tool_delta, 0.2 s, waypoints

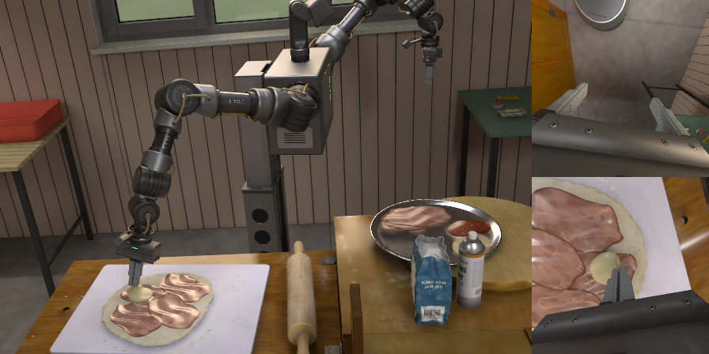R -443 917 1341, -26 95 -19, -94 -21 28, 2. L 549 670 2163, 0 100 0, 20 0 98, 110. Base. Camera 978, -4 43 90, 100 9 0

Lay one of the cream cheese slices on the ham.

R497511516499501500517 L500500500 B500500500
